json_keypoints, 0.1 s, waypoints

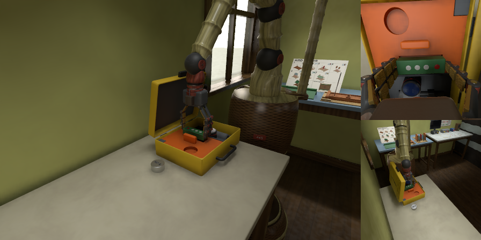R 452 -275 94, 0 1 -100, -33 -95 0, 109. Base. Camera 1173 -65 454, -86 -33 -38, -35 94 -2
{"arm": {"points": [452.4, -275.6, 214.4, 473.3, -214.1, 94.7, 431.1, -335.9, 94.1]}, "base": [0.0, 0.0, 0.000]}

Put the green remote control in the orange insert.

{"arm": {"points": [451.8, -275.7, 211.2, 471.5, -218.6, 91.5, 431.9, -331.8, 91.0]}, "base": [0.4, 0.1, 0.000]}
